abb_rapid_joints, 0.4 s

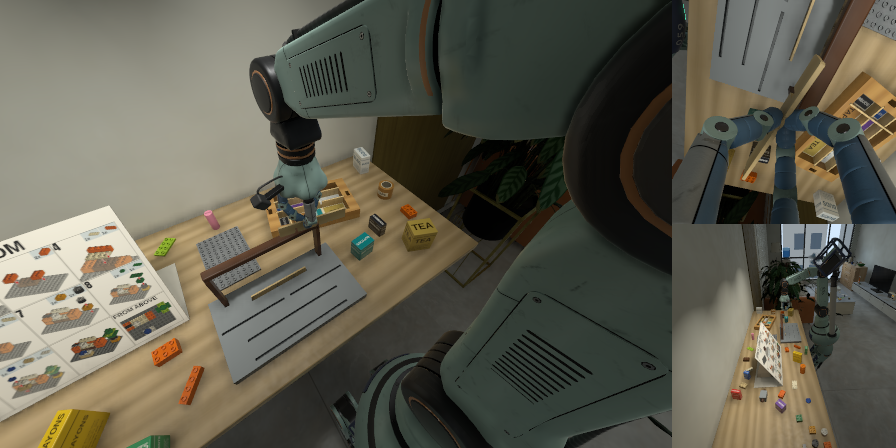R joints -5 -7 110 0 70 15, 349 31 1164, 0 1 -100, 98 -17 -1, 0, tips 0 -10 146, 6 4 145, -4 4 146. Torso joints 281. Base. Head -34 49. Camera 36 166 1529, 55 -37 -75, -56 -83 0
MoveAbsJ [-4.9,-7.3,110.4,-0.2,69.6,14.9], vmax, fine, tool0;
g_MoveTo 0.0;
Set_thumb [0.0,-9.6,146.2];
Set_index [6.0,4.4,144.5];
Set_middle [-4.1,4.4,145.6];
Set_torso [281.3];
Set_base [0.0,0.0,0.0];
Set_head [-34.1,48.7];

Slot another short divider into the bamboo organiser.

MoveAbsJ [4.4,5.4,95.2,1.9,73.8,36.0], vmax, fine, tool0;
g_MoveTo 22.0;
Set_thumb [0.0,13.3,131.9];
Set_index [-18.0,-10.4,124.9];
Set_middle [20.0,-11.5,123.0];
